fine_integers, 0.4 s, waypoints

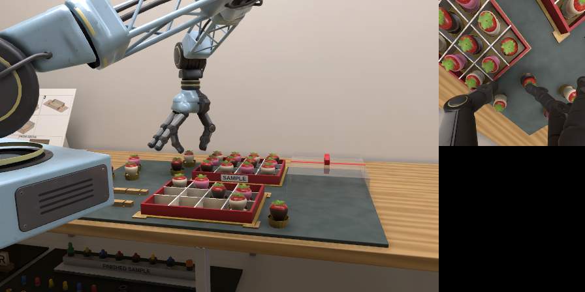R 751 178 101, -2 0 -100, -90 43 2, 55, tips 0 -40 176, 30 124 157, 0 38 179, -30 122 159. Camera -206 -567 353, 81 54 -21, 55 -83 -2
75052,17820,10131,16648,-26422,-203,5472,0,-3992,17603,3034,12440,15693,0,3811,17865,-3034,12227,15921

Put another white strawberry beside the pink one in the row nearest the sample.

80903,23544,8962,16636,-26414,-264,5578,0,-4097,17596,3034,12446,15769,0,3822,17858,-3034,12551,15601
